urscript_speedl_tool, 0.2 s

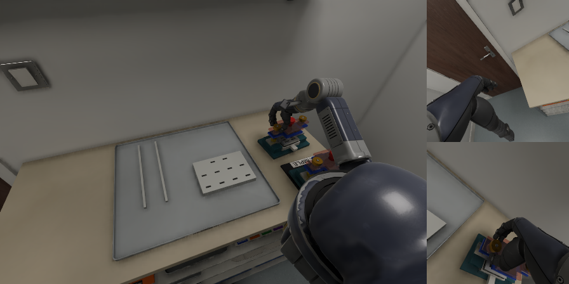R 247 476 579, 1 100 0, -38 0 93, 31, tips 15 24 124, 23 70 126, 7 71 125, -10 41 59, -22 40 54. L -562 255 -60, 0 100 0, 56 0 -83, 96, tips 15 12 123, 21 -106 124, 4 -106 125, -13 -107 122, -28 -104 102. Base. Head -34 44. Camera 601, 0 70 72, 100 0 0

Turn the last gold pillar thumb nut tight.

speedl(in_tool([0.003, 0.002, 0.002, -0.01, 0.00, -0.04]), a=5) # right
rq_move(172) # right
set_thumb([0.000, 0.000, 0.000]) # right
set_index([0.000, 0.000, 0.000]) # right
set_middle([0.000, 0.000, 0.000]) # right
set_ring([0.000, -0.004, 0.009]) # right
set_little([-0.003, -0.002, 0.011]) # right
speedl(in_tool([0.002, 0.000, -0.001, 0.00, 0.00, 0.00]), a=5) # left
rq_move(0) # left
set_thumb([0.000, 0.000, 0.000]) # left
set_index([0.000, 0.000, 0.000]) # left
set_middle([0.000, 0.000, 0.000]) # left
set_ring([0.000, 0.000, 0.000]) # left
set_little([0.000, 0.000, 0.000]) # left
set_base([0.000, 0.000, 0.00])
set_head([0.00, 0.00])
